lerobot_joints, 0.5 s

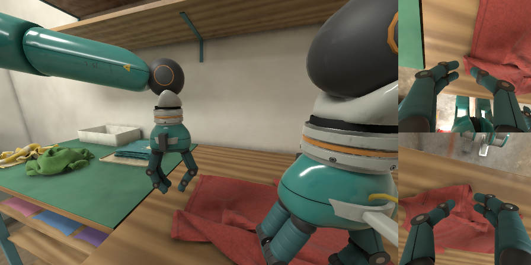R joints 84 43 -78 119 81 -85 -11, 339 -61 91, 0 -1 -100, -25 97 -1, 34, tips 0 -26 146, 12 25 147, -12 25 147. L joints 83 58 -78 105 -92 78 -17, 439 167 92, -1 -2 -100, 15 -99 2, 20, tips 0 19 145, 12 -18 146, -12 -18 146. Torso joints 482. Base. Head 18 14. Camera 197 28 288, 92 29 -24, 30 -95 0
{"right_j1.pos": 84.5, "right_j2.pos": 43.3, "right_j3.pos": -78.2, "right_j4.pos": 119.2, "right_j5.pos": 81.3, "right_j6.pos": -84.6, "right_j7.pos": -11.2, "right_grip.pos": 27, "right_thumb_x.pos": 0.0, "right_thumb_y.pos": -26.3, "right_thumb_z.pos": 145.6, "right_index_x.pos": 11.5, "right_index_y.pos": 25.0, "right_index_z.pos": 146.6, "right_middle_x.pos": -11.5, "right_middle_y.pos": 24.9, "right_middle_z.pos": 146.8, "left_j1.pos": 82.9, "left_j2.pos": 57.9, "left_j3.pos": -78.3, "left_j4.pos": 105.4, "left_j5.pos": -92.1, "left_j6.pos": 78.1, "left_j7.pos": -16.7, "left_grip.pos": 16, "left_thumb_x.pos": 0.0, "left_thumb_y.pos": 18.8, "left_thumb_z.pos": 144.8, "left_index_x.pos": 11.5, "left_index_y.pos": -18.3, "left_index_z.pos": 146.3, "left_middle_x.pos": -11.5, "left_middle_y.pos": -18.4, "left_middle_z.pos": 146.2, "t1.pos": 482.3, "forward.pos": 0.0, "left.pos": 0.0, "turn_left.pos": 0.0, "pan.pos": 17.5, "tilt.pos": 14.2}

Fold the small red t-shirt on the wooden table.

{"right_j1.pos": 83.2, "right_j2.pos": 40.9, "right_j3.pos": -80.4, "right_j4.pos": 116.8, "right_j5.pos": 78.5, "right_j6.pos": -83.7, "right_j7.pos": -14.6, "right_grip.pos": 27, "right_thumb_x.pos": 0.0, "right_thumb_y.pos": -26.4, "right_thumb_z.pos": 145.6, "right_index_x.pos": 11.5, "right_index_y.pos": 25.2, "right_index_z.pos": 146.5, "right_middle_x.pos": -11.5, "right_middle_y.pos": 25.0, "right_middle_z.pos": 146.8, "left_j1.pos": 79.9, "left_j2.pos": 58.3, "left_j3.pos": -78.5, "left_j4.pos": 106.3, "left_j5.pos": -93.3, "left_j6.pos": 74.6, "left_j7.pos": -34.6, "left_grip.pos": 18, "left_thumb_x.pos": 0.0, "left_thumb_y.pos": 20.3, "left_thumb_z.pos": 145.2, "left_index_x.pos": 11.5, "left_index_y.pos": -18.9, "left_index_z.pos": 147.0, "left_middle_x.pos": -11.5, "left_middle_y.pos": -18.9, "left_middle_z.pos": 146.8, "t1.pos": 482.3, "forward.pos": 0.1, "left.pos": -0.1, "turn_left.pos": 0.0, "pan.pos": 17.5, "tilt.pos": 14.2}
